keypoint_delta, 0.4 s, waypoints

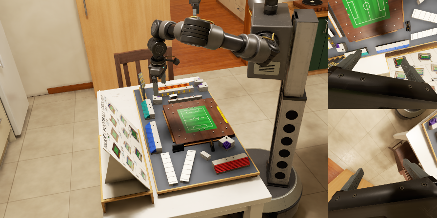R 177 723 2208, 0 100 0, -24 0 -97, 110. L -65 787 1362, 0 100 0, -28 0 -96, 110. Base. Camera 1090, -3 56 83, 100 6 0

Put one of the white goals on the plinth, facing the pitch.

R500500500 L543542454480501564519501434 B500500500
